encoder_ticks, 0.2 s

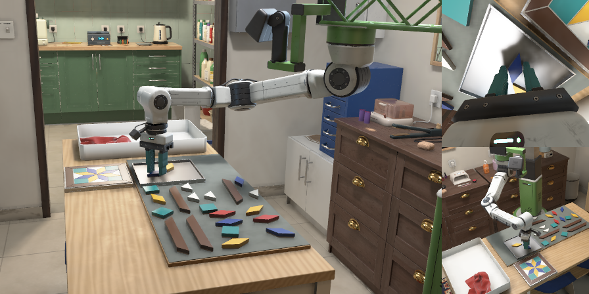R joints -7 73 -78 70 -110 95 -30, 740 405 36, 0 0 -100, 97 26 0, 33. Torso joints 387. Base. Camera -450 1380 565, 66 -70 -28, -72 -69 2
1969,2879,1163,2848,797,3131,1701,33,387,0,0,2048

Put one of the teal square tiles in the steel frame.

1968,2889,1168,2853,805,3141,1706,47,387,0,0,2048
